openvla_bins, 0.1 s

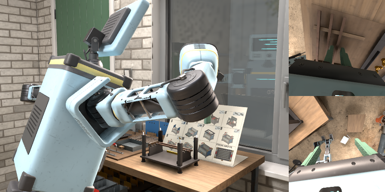R 171 70 971, 1 99 11, 46 10 -88, 110. L -381 246 1789, 0 99 10, 69 -8 72, 22. Base. Camera 482, 0 -99 -11

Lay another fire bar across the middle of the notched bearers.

128 128 128 128 128 128 255 128 129 128 128 128 128 52 128 128 128
